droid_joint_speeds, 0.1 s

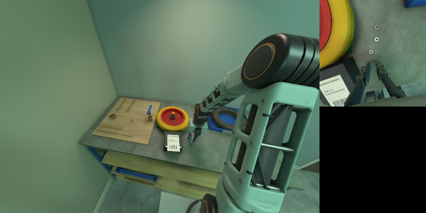R joints 10 29 14 123 -14 29 12, 430 13 954, 1 0 -100, 4 -100 0, 19. Torso joints 449. Base. Camera 3 151 1594, 74 14 -65, 19 -98 0

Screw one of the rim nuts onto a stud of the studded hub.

[-0.09, 0.19, -0.10, 0.02, -0.09, -0.22, 0.05, 0.85, 0.001, 0.000, 0.000, 0.00]
